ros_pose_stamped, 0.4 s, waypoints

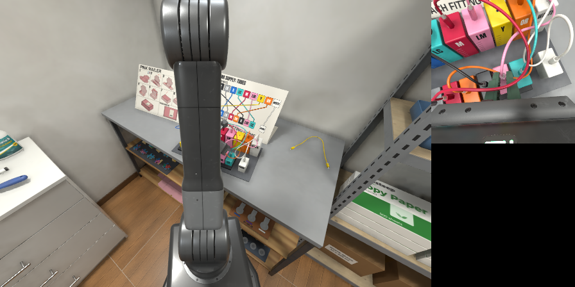R 457 -113 90, 38 -43 -82, -75 -67 0, 11. Base. Head -7 44. Camera -88 -10 672, 71 -9 -70, -12 -99 0
pose: {position: {x: 0.4567, y: -0.1129, z: 0.0901}, orientation: {x: 0.871, y: -0.389, z: 0.272, w: 0.124}}
gripper: {position: 0.0109}
base: {forward: 0.0000, left: 0.0000, turn_left: 0.000}
head: {pan: -0.120, tilt: 0.774}

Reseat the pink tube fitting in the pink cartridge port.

pose: {position: {x: 0.4494, y: -0.1029, z: 0.0880}, orientation: {x: 0.878, y: -0.393, z: 0.250, w: 0.113}}
gripper: {position: 0.0000}
base: {forward: -0.0001, left: -0.0001, turn_left: 0.000}
